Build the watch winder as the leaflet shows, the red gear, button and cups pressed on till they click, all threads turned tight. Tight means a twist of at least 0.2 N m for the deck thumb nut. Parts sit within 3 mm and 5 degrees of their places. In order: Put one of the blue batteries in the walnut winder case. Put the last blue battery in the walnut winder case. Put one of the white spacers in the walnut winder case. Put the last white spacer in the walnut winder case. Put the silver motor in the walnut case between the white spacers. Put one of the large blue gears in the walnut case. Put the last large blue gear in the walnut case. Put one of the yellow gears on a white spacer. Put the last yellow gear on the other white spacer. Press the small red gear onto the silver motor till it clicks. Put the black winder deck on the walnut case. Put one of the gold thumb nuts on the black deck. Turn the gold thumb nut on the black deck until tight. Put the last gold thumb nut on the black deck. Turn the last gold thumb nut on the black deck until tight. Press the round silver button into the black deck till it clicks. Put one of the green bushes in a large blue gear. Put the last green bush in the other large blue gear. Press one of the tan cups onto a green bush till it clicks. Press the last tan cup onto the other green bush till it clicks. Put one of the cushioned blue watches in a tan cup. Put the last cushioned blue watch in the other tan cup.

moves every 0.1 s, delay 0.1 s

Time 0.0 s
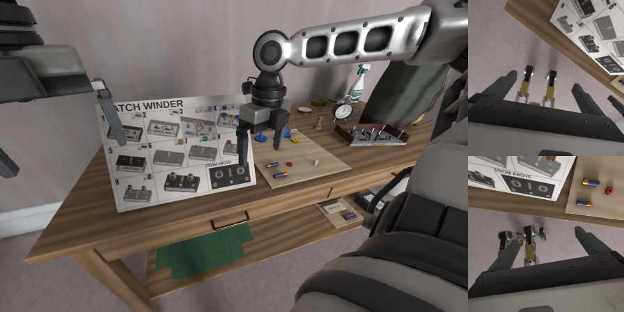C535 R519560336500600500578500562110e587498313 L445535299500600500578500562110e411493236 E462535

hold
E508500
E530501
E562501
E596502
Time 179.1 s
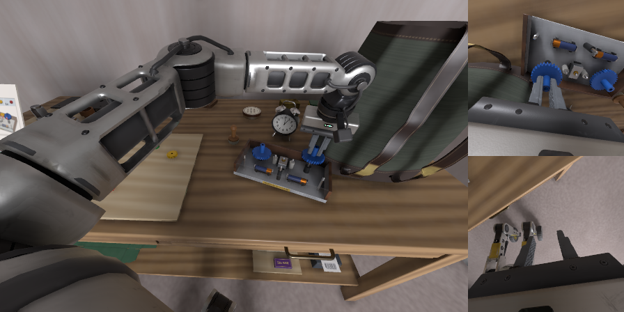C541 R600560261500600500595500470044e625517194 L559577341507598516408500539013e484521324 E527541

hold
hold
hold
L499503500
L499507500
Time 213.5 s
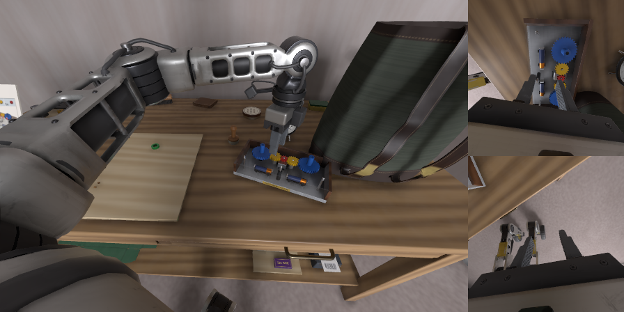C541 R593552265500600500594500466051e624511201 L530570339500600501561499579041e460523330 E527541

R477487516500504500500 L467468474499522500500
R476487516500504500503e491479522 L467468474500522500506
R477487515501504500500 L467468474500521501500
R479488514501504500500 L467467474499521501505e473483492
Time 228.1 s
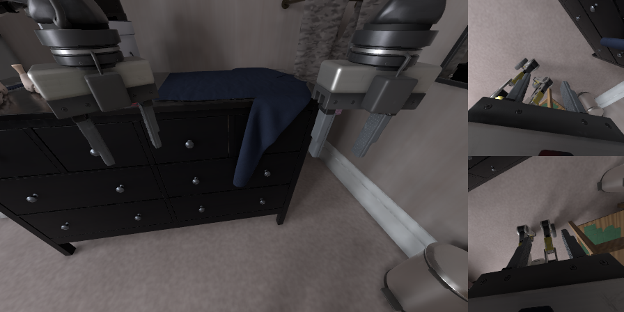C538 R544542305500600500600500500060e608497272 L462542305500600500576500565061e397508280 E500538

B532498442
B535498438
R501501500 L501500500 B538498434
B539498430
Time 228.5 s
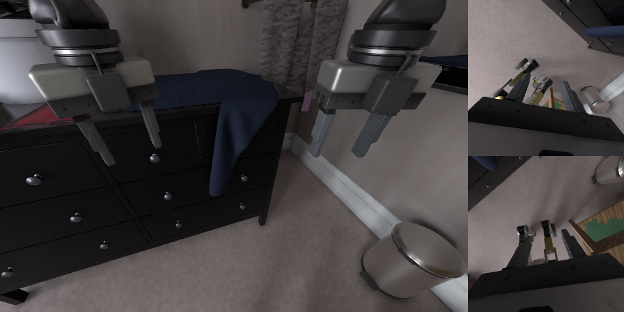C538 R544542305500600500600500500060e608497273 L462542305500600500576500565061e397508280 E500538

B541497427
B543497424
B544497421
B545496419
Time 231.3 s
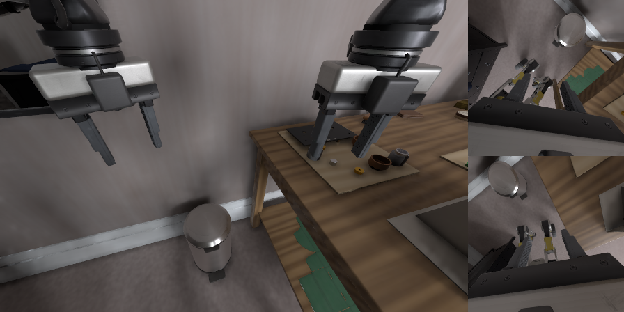C538 R544542304500600500600500500060e608497272 L462542305500600500576500565061e397508280 E500538

B511500480
B508500486
R499500500 B505500492
L499500500
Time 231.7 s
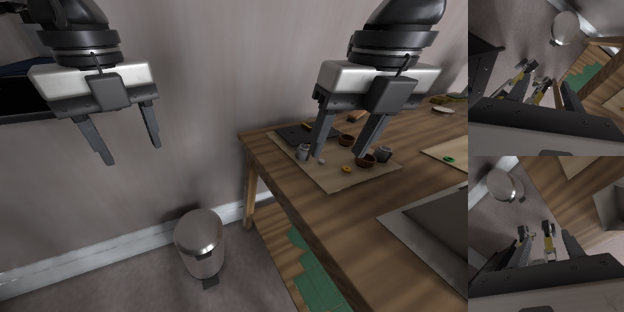C538 R544542304500600500600500500060e608497272 L461542305500600500576500565061e397508280 E500538

hold
hold
hold
hold
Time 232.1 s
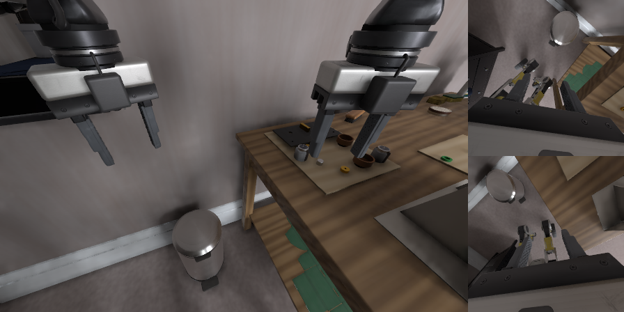C538 R544542305500600500600500500060e608497273 L461542305500600500576500565061e397508280 E500538

B503500505
B509500518
B517501535
L499501501 B525501549
R499500501 B530501560
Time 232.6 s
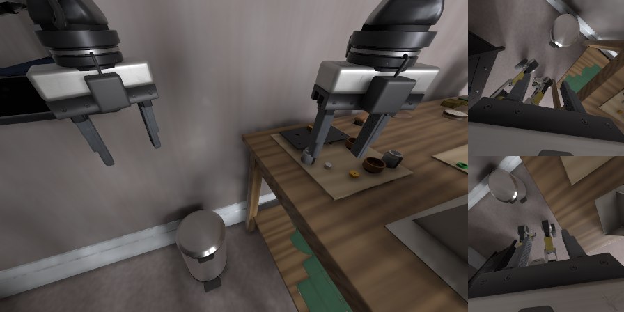C538 R544542305500600500600500500060e607497273 L461542305500600500576500565061e397508280 E500538

R499500501 L499500500 B534502567
B535502570
B534502569
B531502563
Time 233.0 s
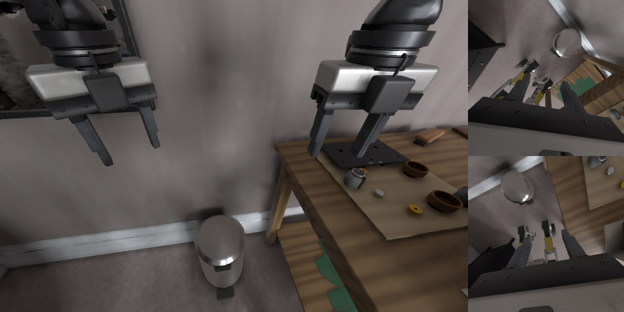C538 R543542305500600500600500500060e607497273 L461542305500600500576500565061e397508280 E500538

B526502553
B520501540
B512500524
R501500499 L501500500
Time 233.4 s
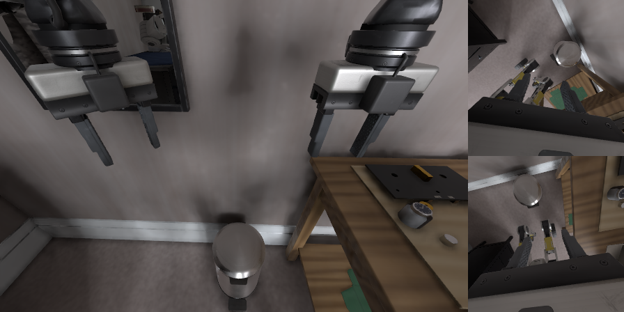C538 R543542305500600499600500500060e607497273 L461542305500600500576500565061e397508279 E500538

L502500500
R501500499
L500500500
hold
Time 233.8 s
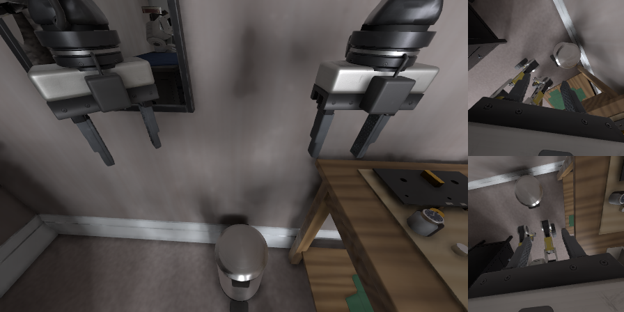C538 R544542305500600500600500500060e607497273 L461542305500600500576500565061e397508280 E500538

hold
R507502502
R517505505500500500496
R531509508
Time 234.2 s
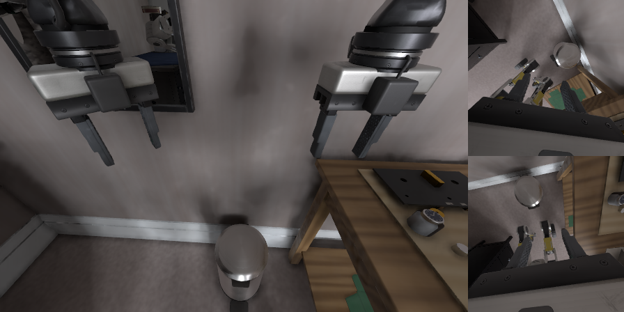C538 R546543305500600500600500500059e608497272 L461542305500600500576500565061e397508280 E500538

R542512511500501500500
R549513513
R550513514500501500496e521520480
R550514514e518518480
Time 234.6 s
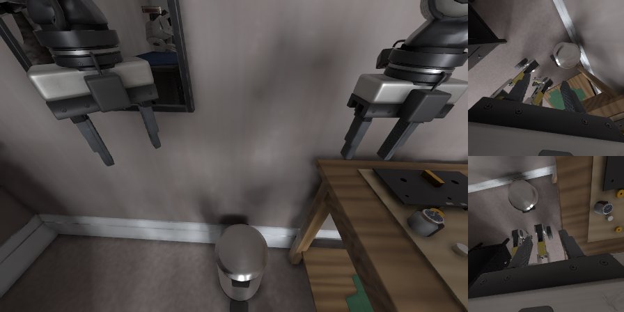C538 R564548310499600500600501499052e617506266 L461542305500600500576500565061e397508280 E500538

R551514514501501499497
R551514514
R551514514
R550514514
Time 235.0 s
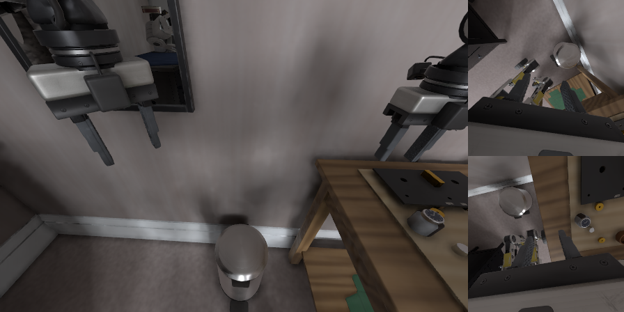C538 R586554316499600500600501498049e624514258 L461542305500600500576500565061e397508280 E500538

R550514514500501499495
R550513514e504507493
R551513514500501500500e502504497
R551513514e501504499
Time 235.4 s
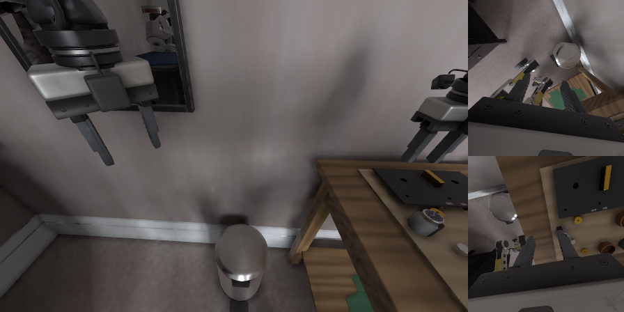C538 R607560322500600500600500497044e627519255 L461542305500600500576500565061e397508280 E500538

R550514514501501499495e499502505
R550514515501501499500
R550513515
R550514515
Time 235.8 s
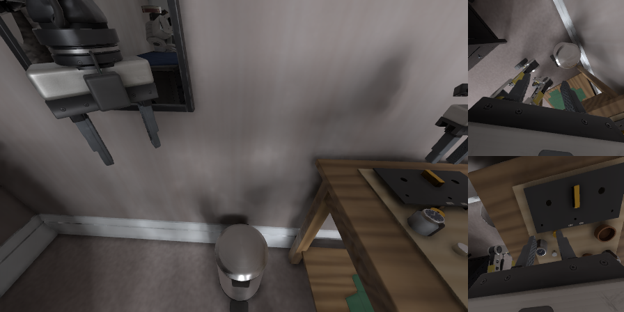C538 R630566328499600500600501495039e627520256 L461542305500600500576500565061e397508280 E500538

R548516515500501499497
R539524513
R529530510
R516526506
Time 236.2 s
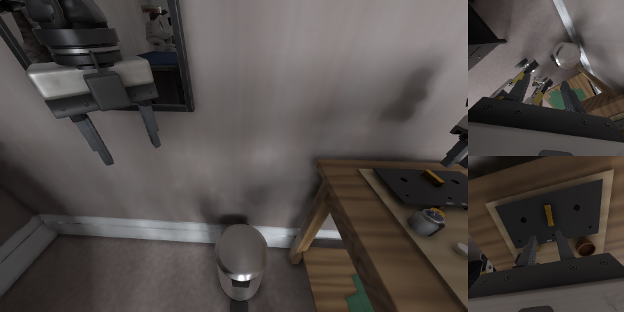C538 R648575333500600499600500494036e623522265 L461542305500600500576500565061e397508280 E500538

R504517503
R499509502
R499506501
hold
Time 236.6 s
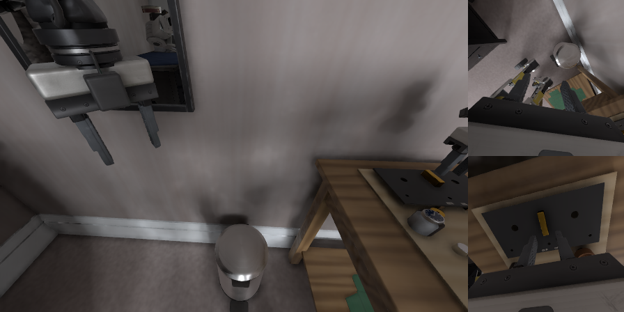C538 R651581334500600500600500495036e622525268 L461542305500600500576500565061e397508280 E500538

R500502500
hold
hold
hold
R499505501
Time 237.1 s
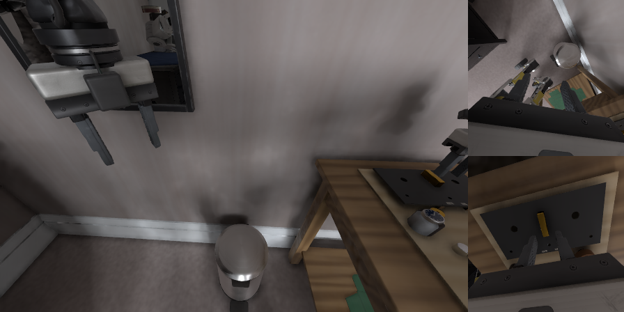C538 R651582334500600500600500495036e622526268 L461542305500600500576500565061e397508280 E500538

R499510501501500501500
R499512500
R499512500e500500500
R499513500
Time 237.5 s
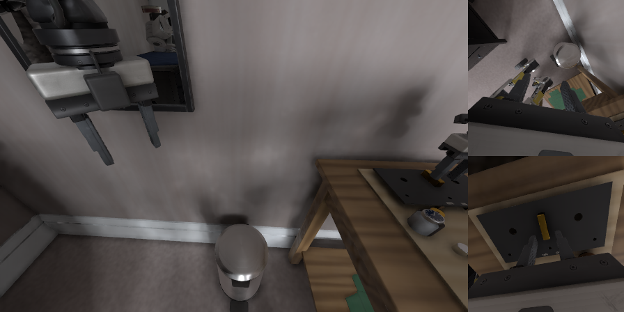C538 R650586334499600501600501495036e622527268 L461542305500600500576500565061e397508280 E500538

R500512500
R501512500
R501509501
R500506500
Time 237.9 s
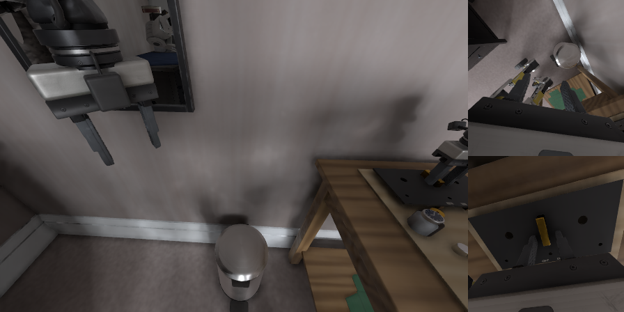C538 R651592334499600501600501495036e622528268 L461542305500600500576500565061e397508280 E500538

hold
hold
R500499500500501500464
hold
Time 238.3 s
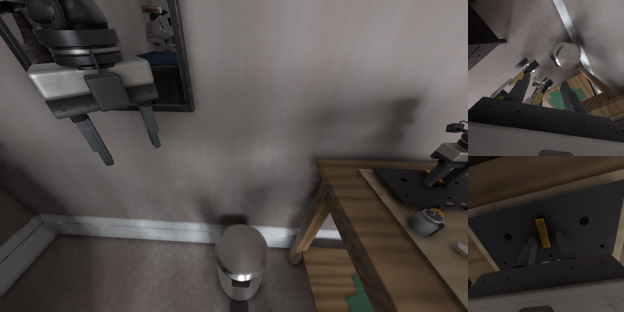C538 R650593334499600501600501494035e622529268 L461542305500600500576500565061e397508280 E500538

R500500500
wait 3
R500492500
R499482500
R498469500
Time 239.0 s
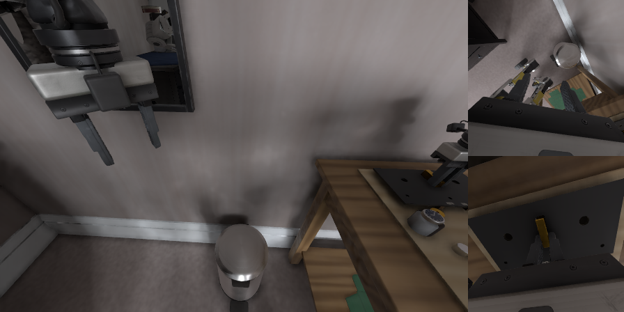C538 R650592334499600500600501494014e622528268 L461542305500600500576500565061e397508280 E500538

R494462498
R478462493500501500500
R462467488500503500500
R454471485500504500500
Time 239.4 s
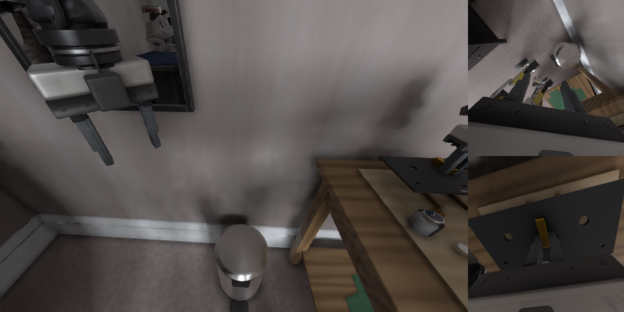C538 R646578333500600500600501493014e624524264 L461542305500600500576500565061e397508280 E500538

R452473484500504500500e508495479
R451474484499503500500e504492485
R451473484499503501500
R451473484499504501500
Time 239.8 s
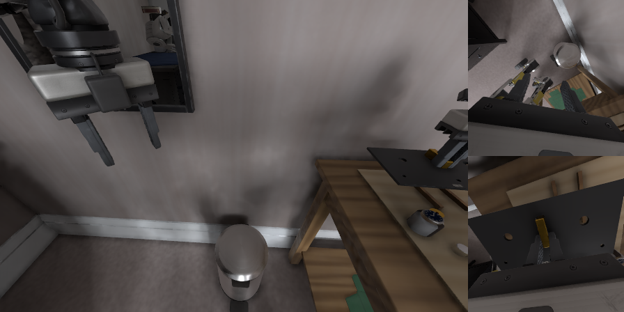C538 R626566327501600501599499488014e627521255 L461542305500600500576500565061e397508280 E500538

R451473484500504501500
R450474485500503501500
R451474485500503500500
R451473485499504500500
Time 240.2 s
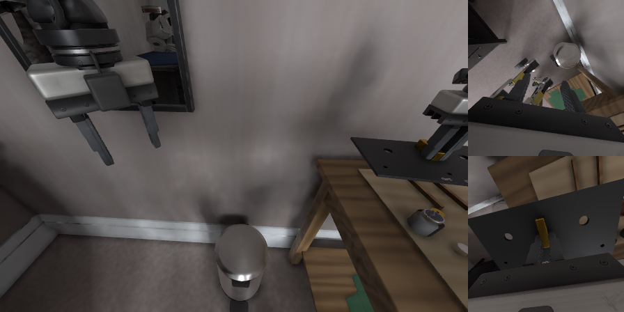C538 R606555320500600501598500482014e627519253 L461542305500600500576500565061e397508280 E500538

R450473484499504501500e492481509
R450473484500503501500e490478510
R451473484500503500500e488478512
R451474485499504500500e485476514
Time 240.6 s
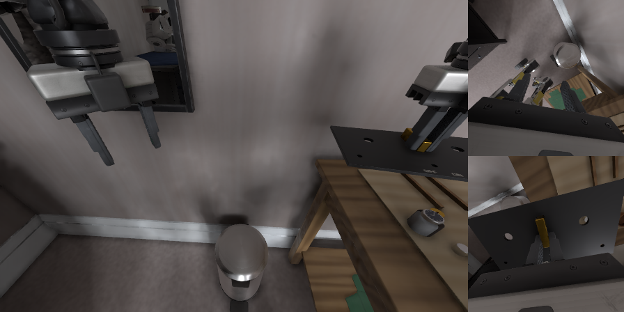C538 R585544313501600501597500477014e624512257 L461542305500600500576500565061e397508280 E500538

R450474485499504501500e482474515
R450473484500503501500e479473514
R450473484500503501500e476471513
R451474485499503501500
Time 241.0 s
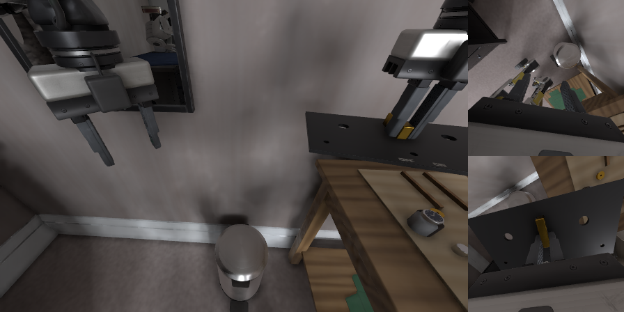C538 R565533306501600501596499471014e617501263 L461542305500600500576500565061e397508280 E500538

R454475486499503501500
R464481489500503501500
R476487493500502500500
R489493497
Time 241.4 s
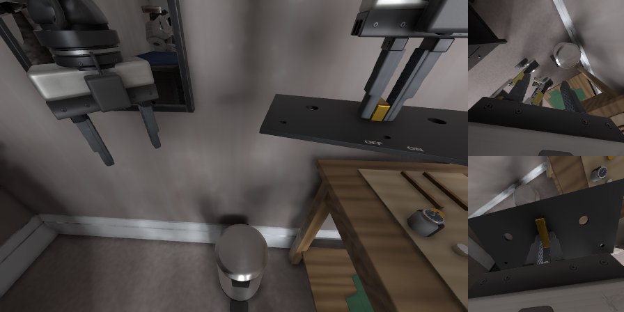C538 R546523300501600500594500467014e607490267 L461542305500600500576500565061e397508280 E500538

R496497499
hold
hold
hold
B500500496
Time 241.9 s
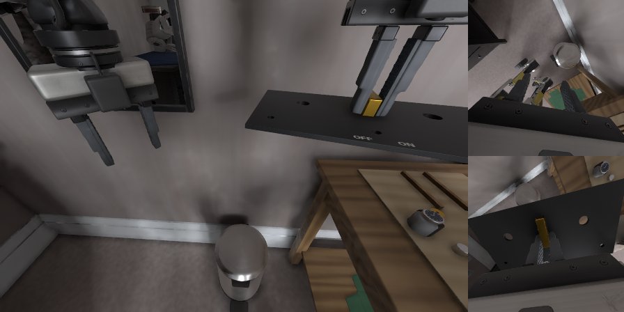C538 R543522299501600500594499466014e604489268 L461542305500600500576500565061e397508280 E500538

B500500491
B500500484
B500500477
R501499500 B500500470
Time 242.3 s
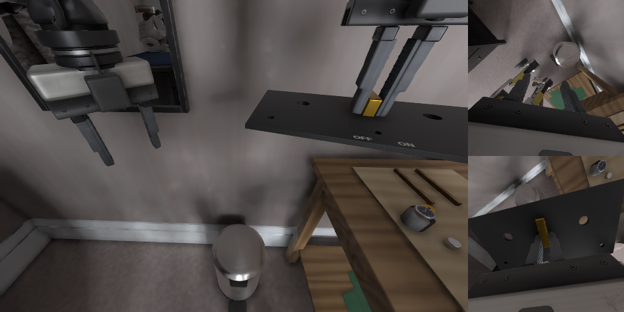C538 R543522299501600500594499466014e604489269 L461542305500600500576500565061e396508279 E500538

L501500500 B500500464
B500500458
B500500453
R500499499 B500500447
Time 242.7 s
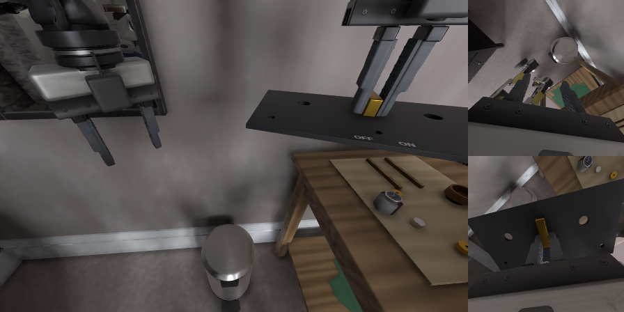C538 R544522299501600500594499466014e603489270 L462542305500600500576500565061e396508278 E500538

B500500442
B500500437
B500500433
B500500428
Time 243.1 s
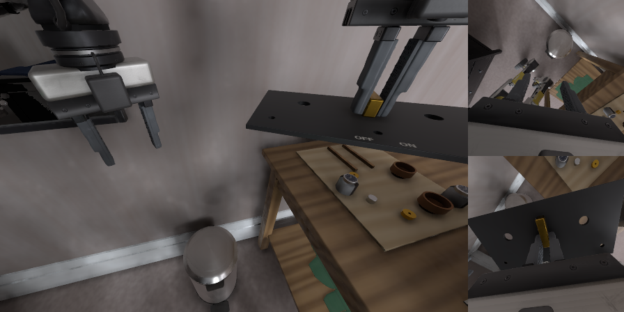C538 R544522299501600500594499466014e603489270 L462542305500600500576500565061e396508277 E500538

L501500500 B500500425
R501499500 B500500422
B500500420
B500500417
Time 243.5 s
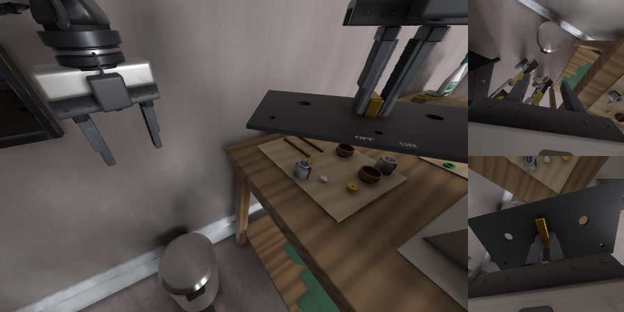C538 R544522299501600500594499466014e603489271 L462542305500600500576500565061e395508277 E500538

B500500416
B500500415
B500500415
B500500415
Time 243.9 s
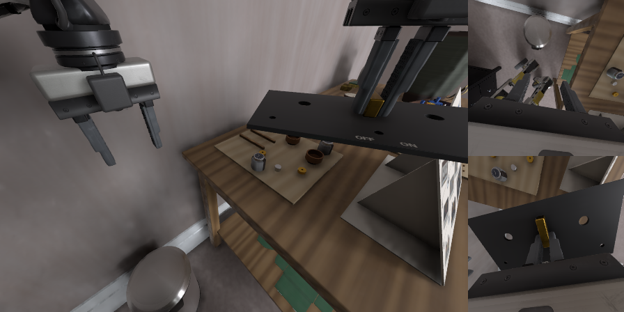C538 R544522299501600500594499466014e603489271 L462542305500600500576500565061e395508277 E500538

B500500415
B500500416
B500500418
B500500421
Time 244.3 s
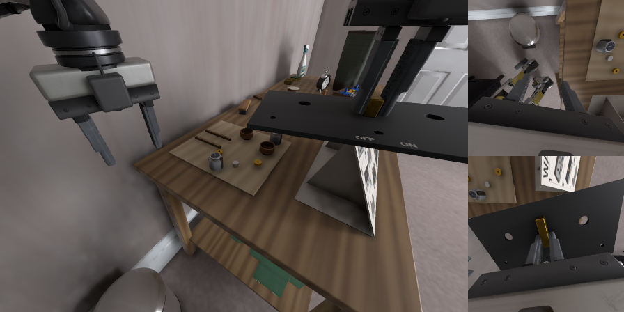C538 R544522299501600500594499466014e603489271 L462542305500600500576500565061e395508277 E500538

B500500423
B500500426
B500500430
B500500435
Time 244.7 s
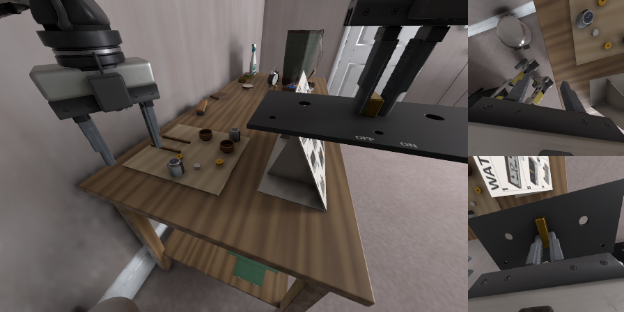C538 R544522299501600500594500466014e603489271 L462542305500600500576500565061e396508277 E500538

L499500500 B500500439
B500500444
R499499500 B500500449
B500500455
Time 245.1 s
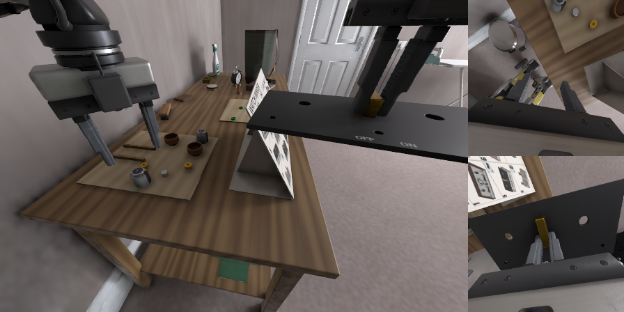C538 R544522299501600500594499466014e604489270 L462542305500600500576500565061e396508278 E500538

B500500460
B500500466
B500500473
B500500480
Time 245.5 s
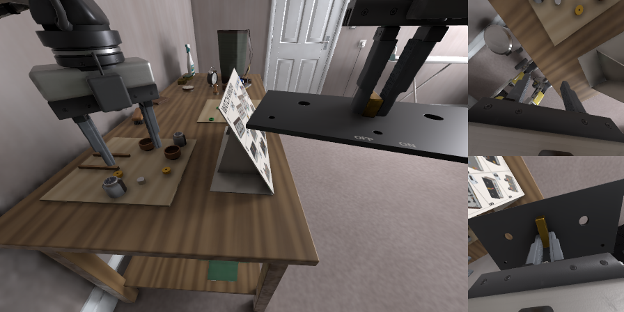C538 R544522299501600500594499466014e604489269 L462542305500600500576500565061e396508279 E500538

B500500487
R499499500 L499500499 B500500493
hold
hold
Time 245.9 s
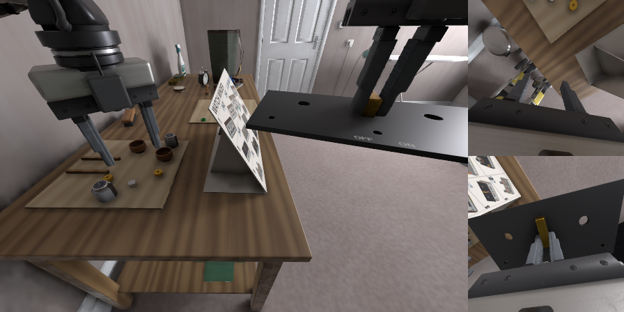C538 R543522299501600500594499466014e604489268 L461542305500600500576500565061e397508280 E500538

hold
L500501501
L497504505500499500500
L494509511500498500495
L490517521500497500500
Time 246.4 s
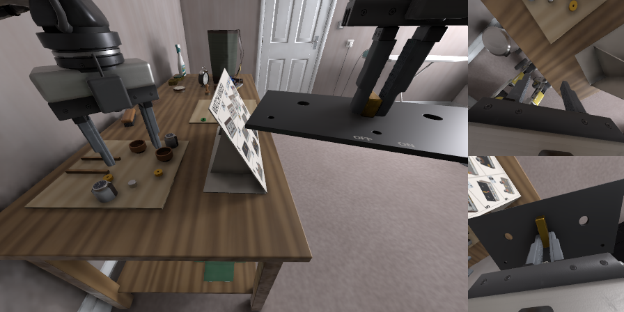C538 R543522299501600500594499466014e604489268 L461543306500600500576500565061e397509280 E500538

L486524530500496500492
L483529536500495500500
L483530537500494500497
L482530537500494500500
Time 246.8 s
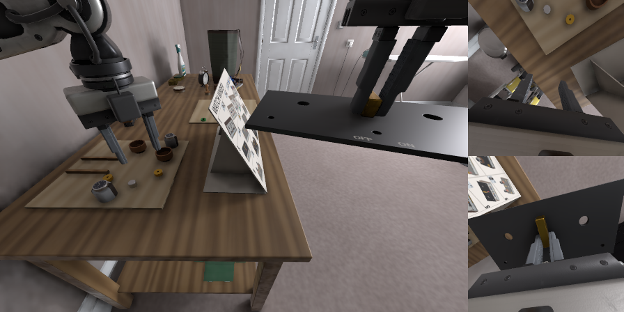C538 R543522299501600500594499466014e604489268 L455552317500600500572500569053e395515281 E500538

L482529538501494500497
L482529538501494500500e504511507
L483530537501494500496e507509509
L484531537501494500500
